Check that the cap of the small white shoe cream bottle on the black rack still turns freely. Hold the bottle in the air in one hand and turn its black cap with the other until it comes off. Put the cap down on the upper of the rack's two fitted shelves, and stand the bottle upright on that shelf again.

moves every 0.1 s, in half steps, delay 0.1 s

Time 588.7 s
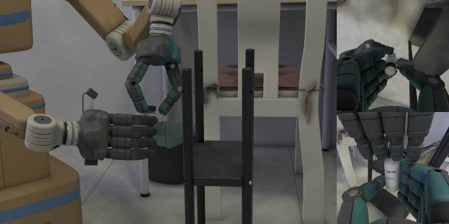C514 R479604599592517535538481410026t500471680i543523682m514523682r486524682l457523682e353561618 L486586607486596475599512492032t500530680i543472683m514472683r486472683l457472683e462553693

L498494498484604472500t500501500
L498494498484604472500
Rt500524491i500488495m500489496r500491497 L496496498484604472500
L492494496488578480500
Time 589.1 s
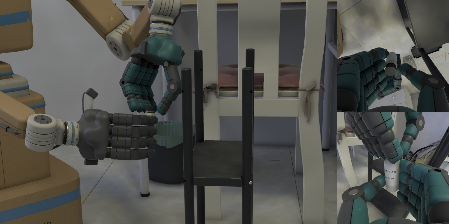C514 R479604599592516535538481410026t500471680i543523682m514523682r486524682l457523682e353561618 L486586607486596475571492430033t500530680i543472683m514472683r486472683l457472683e462553693

L486492496496534492500
L486492498
L492494500
hold
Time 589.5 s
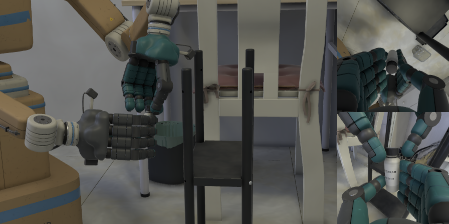C514 R479604599592516535538481410026t500471680i543524682m514524682r486524682l457523682e353561618 L484585606485596475551486415033t500531680i543472683m514472683r486472683l457472683e462554692

hold
hold
Lt500496500i500501500m500501500r500501500l500501500
L496496500t500499500i500502500m500502500r500502500l500502500
Lt500494500i500507500m500507500r500507500l500507500
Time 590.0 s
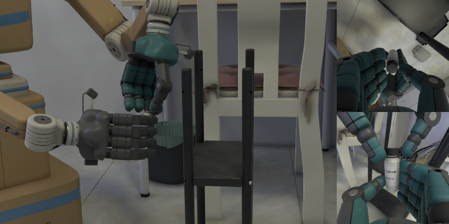C514 R479604599592516535538481410026t500471680i543524682m514524682r486524682l457523682e353561618 L483585606485596475551486415031t500529680i543473683m514473683r486473683l457473683e461554692

Lt500489500i500511500m500511500r500511500l500511500
Li500511500m500511500r500511500l500511500
Lt500496498i500500499m500500499r500500499l500500499
L500496500498500498500t500487493i500503497m500503497r500503497l500503497
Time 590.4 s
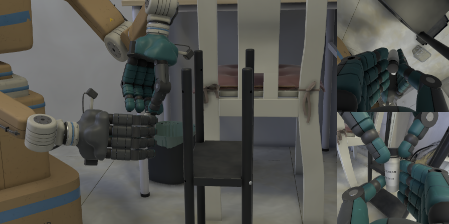C514 R479604599592517535538481409026t500471680i543524682m514524682r486524682l457524682e353561618 L483585606485596475551486415020t500525681i543479684m514479684r486479684l457479684e461554692

Lt500477489i500507496m500507496r500507496l500507496
Lt500477489i500509496m500510496r500509496l500509496
Lt500477490i500511496m500512496r500511496l500511496
Li500511497r500511497l500511497
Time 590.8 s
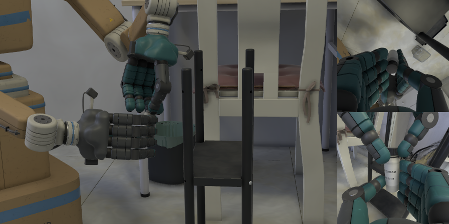C514 R479604599592516535538481410026t500471680i543524682m514524682r486524682l457524682e353561618 L483585606486596475551485415018t500522678i543479683m514479683r486479683l457479683e461554692

hold
hold
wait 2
L498492500
hold
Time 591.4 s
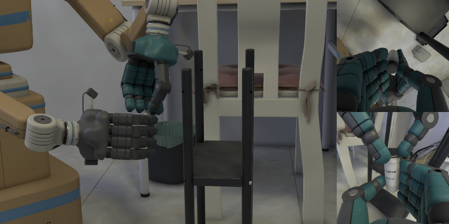C514 R479604599592516535538481410026t500471680i543524682m514524682r486524682l457524682e353561618 L483585606486596475551486415018t500522678i543479683m514479683r486479683l457479683e461554692

hold
hold
L500494500502486504500
L500494500504472508500
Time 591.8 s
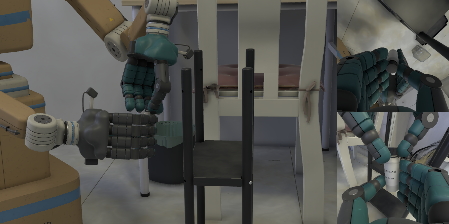C514 R479604599592516535538481410026t500471680i543524682m514524682r486524682l457524682e353561618 L484585606485596476558488419018t500522678i543479683m514479683r486479683l457479683e461554692

L500494500504466508500
L500494500502468506500
L500494500502472506500
L500494500502476506500
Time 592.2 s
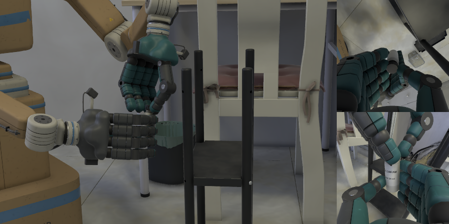C514 R479604600592517536539481410026t500473680i543525683m514525683r486525683l457525683e354561618 L484585606486596475574494433017t500522678i543479683m514479683r486479683l457479683e461554692

L500494500502480504500
L500494500502484504500
L500494500502488502500
L500494502500488502500
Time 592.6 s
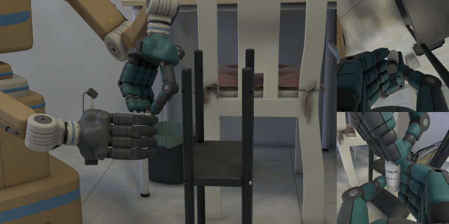C514 R479604600592517537539481410026t500473679i543525683m514525683r486525683l457525683e354561617 L484585606486596475580497440017t500522678i543479683m514479683r486479683l457479683e461554691

L498494500500488502500
L498494500500488502500
L498494500500490502500
L498494500500490502500
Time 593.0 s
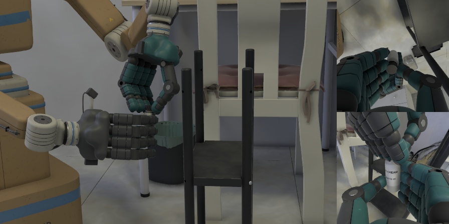C514 R479604600592517536539481410026t500473679i543525683m514525683r486525683l457525683e354561617 L484585606486596475584498446017t500522678i543479683m514479683r486479683l457479683e461554692

L500494500502488504500
L500492500502488504500
L498492500500488502500t500479491
L498494500500490502500
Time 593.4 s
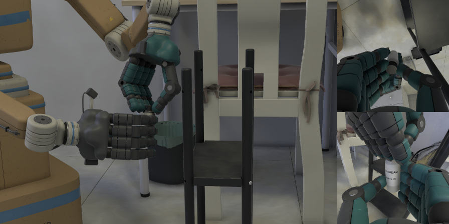C514 R479604600592516537539481410026t500473679i543525683m514525683r486525683l457525683e354561617 L484585606486596475588501452016t500521678i543479683m514479683r486480683l457480683e462554691

L498494500500490502500
L500494500500488502500
L500494500500488502500
L498494500500488502500
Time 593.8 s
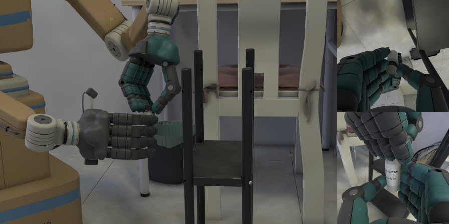C514 R479604600592516537540481410026t500474679i543526683m514526683r486526683l457526683e354561617 L484585606486596475591502458016t500521678i543480683m514479683r486480683l457480683e462554691

L498494500500488502500
L498494500500488502500
Rt500520493i500484494m500486495r500488496 L500494500502488504500
L500494500502488504500
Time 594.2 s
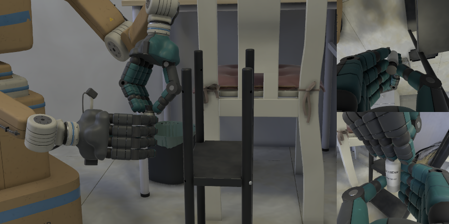C514 R479604599591516537540481410026t500474679i543526683m514526683r486526683l457526683e354561617 L484585606486596475593504463016t500521678i543480683m514480683r486480683l457480683e462553691

L498494500500488502500
L498494500500488502500
L498494500500488502500m500512495
L500492500500488502500
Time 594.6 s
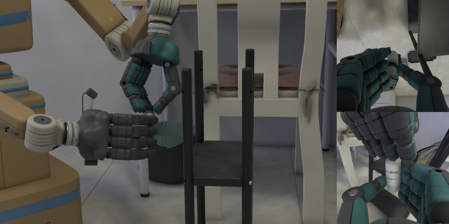C514 R479604599592516537539482410026t500474679i543526683m514526683r486526683l457526683e354561617 L485585606486596475595506470016t500521678i543480683m514480683r486480683l457480683e462554692

L500494500502488502500
L498494500502488502500
L498494498500492502500
hold
